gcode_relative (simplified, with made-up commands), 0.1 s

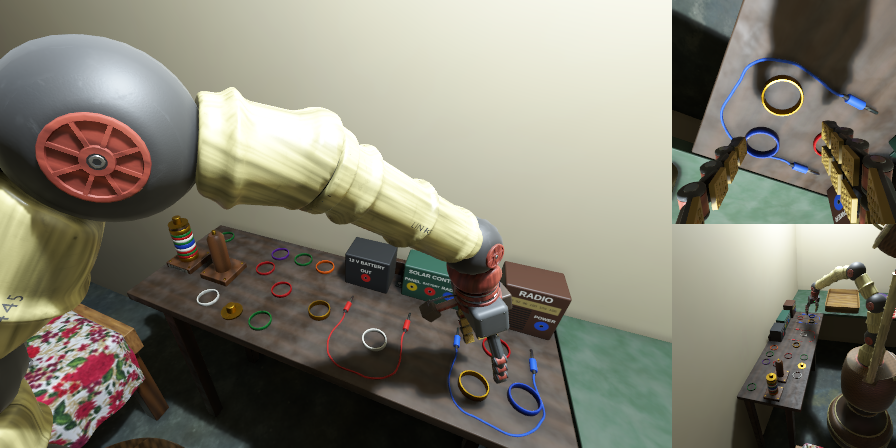R 647 -263 115, 26 -21 -94, 63 78 0, 76. Camera 197 -313 630, 60 60 -53, 70 -71 -1

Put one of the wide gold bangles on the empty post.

G91 G1 X0.5 Y-0.1 Z-13.4 A-0.2 B0.0 C-0.6 S75.7
